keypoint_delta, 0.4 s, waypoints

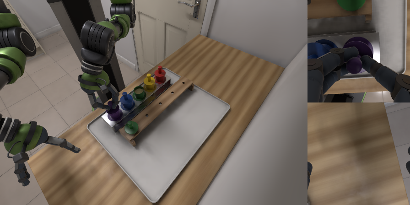R -334 469 122, 16 94 -31, -81 -6 -58, 126, tips 0 -75 146, 12 74 147, -12 74 147. L -182 448 321, 19 97 -17, -80 5 -60, 4, tips 0 10 145, 12 -9 146, -12 -13 147. Camera 1424, -3 80 59, 100 4 0

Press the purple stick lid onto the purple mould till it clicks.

R500500500 L500523501503499502496499496t500493497i500504498m500509497
